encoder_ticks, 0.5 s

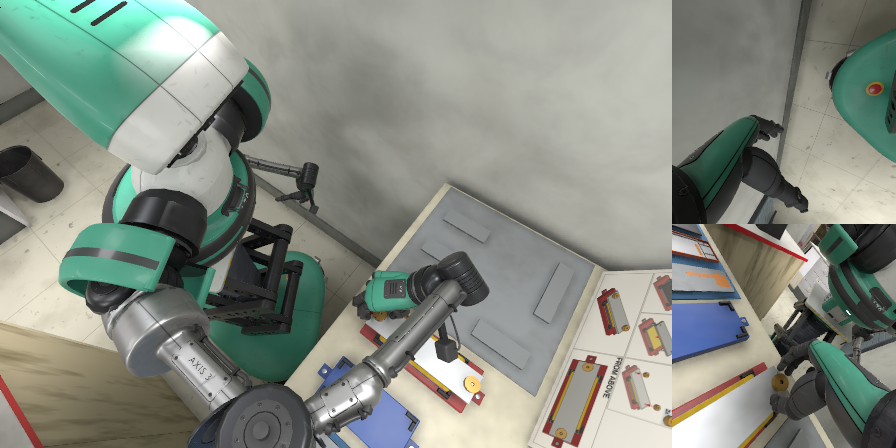R joints 110 37 -107 90 128 -103 -128, 427 -156 917, 0 1 -100, -100 2 0, 36, tips 15 21 124, 24 72 125, 7 73 125, -10 40 66, -21 39 59. L joints -34 9 5 121 -7 -98 24, 96 308 605, -80 -2 -60, -51 -51 69, 96, tips 15 12 123, 21 -106 124, 4 -106 125, -13 -107 122, -28 -104 102. Torso joints 211. Base. Camera 385 -340 1574, -10 50 -86, 99 13 -4
3304,2473,831,3071,3505,875,593,36,15,21,124,24,72,125,7,73,125,-10,40,66,-21,39,59,1657,2153,2102,3428,1972,933,2322,96,15,12,123,21,-106,124,4,-106,125,-13,-107,122,-28,-104,102,211,0,0,2048

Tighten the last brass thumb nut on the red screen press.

3301,2463,833,3066,3494,860,575,30,15,26,124,24,67,125,7,67,125,-10,40,66,-21,39,59,1657,2153,2102,3428,1972,933,2322,96,15,12,123,21,-106,124,4,-106,125,-13,-107,122,-28,-104,102,211,0,0,2048
